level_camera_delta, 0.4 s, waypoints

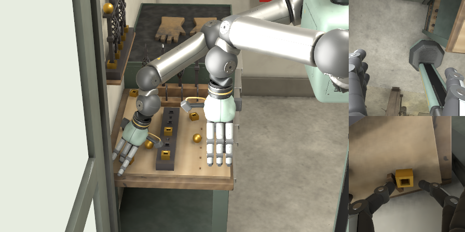R -167 1125 1583, -34 93 13, -38 -1 -92, 39, tips 0 -29 145, 23 101 131, 0 27 147, -23 100 131. L 106 842 1237, 0 100 0, 3 0 100, 126, tips 0 76 145, 23 -74 147, 0 -74 147, -23 -74 147. Base. Camera 2025, 0 52 85, 100 1 0

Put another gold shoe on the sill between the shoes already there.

R499501479500500500490t500500500i500502498m500500500r500503497 L500500500500500500500 B500500499
